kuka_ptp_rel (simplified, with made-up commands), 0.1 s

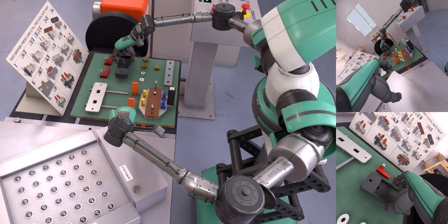R joints 83 63 -77 80 68 -53 25, 643 -388 56, 0 0 -100, 100 -4 -1, 34, tips 15 12 124, 15 77 125, 6 44 65, -9 41 57, -21 40 52. L joints 100 47 -84 81 130 -68 -60, 561 116 178, 1 -21 -98, -4 98 -21, 67, tips 15 -6 125, 24 -88 126, 6 -88 125, -10 -40 66, -21 -39 59. Torso joints 200. Base. Camera 480 752 951, -4 -68 -73, -100 -2 7

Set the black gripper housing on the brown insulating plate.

R: PTP_REL {A1 1.41, A2 0.42, A3 1.02, A4 1.54, A5 0.17, A6 -2.66, A7 0.44}
R: GRIP(18.8)
L: PTP_REL {A1 0.00, A2 -0.06, A3 0.00, A4 -0.09, A5 0.01, A6 -0.03, A7 -0.02}
L: GRIP(67.6)
